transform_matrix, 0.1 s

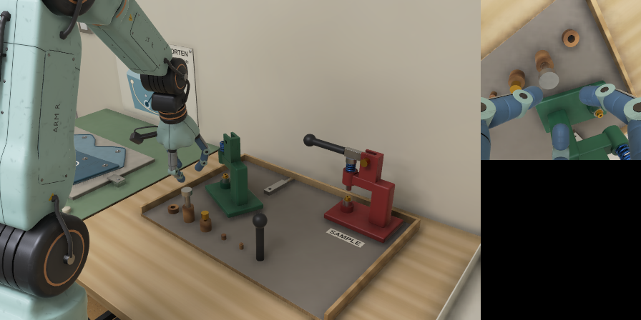R 402 112 152, 23 8 -97, 92 31 24, 41, tips 0 -28 147, 25 14 147, -25 14 147. Base. Camera -285 -564 653, 71 54 -45, 59 -81 -3
matrix: -0.325 0.918 0.229 0.402 0.946 0.314 0.083 0.112 0.005 0.243 -0.970 0.152; gripper: 0.041; thumb: 0.000 -0.028 0.147; index: 0.025 0.014 0.147; middle: -0.025 0.014 0.147
base: 0.000 0.000 0.000

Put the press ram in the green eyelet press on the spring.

matrix: -0.333 0.913 0.237 0.401 0.943 0.322 0.084 0.112 0.000 0.252 -0.968 0.133; middle: -0.025 0.014 0.146
base: 0.000 0.000 -0.001
